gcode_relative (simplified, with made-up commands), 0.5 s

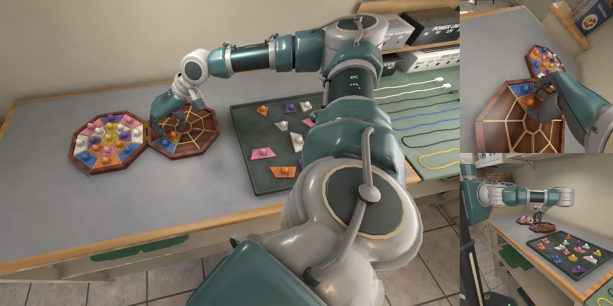R 509 -219 851, 4 2 -100, 53 84 3, 35, tips 15 21 124, 24 71 125, 6 72 125, -10 41 61, -22 40 55. Base. Head -46 57. Camera 101 -55 1344, 37 -39 -84, -72 -69 0

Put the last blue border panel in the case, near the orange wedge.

G91 G1 X-73.2 Y-44.3 Z22.4 A-0.7 B0.7 C12.8 S36.7
M100 (ring) 0.1 -1.5 3.8
M100 (little) 0.2 -0.6 4.1
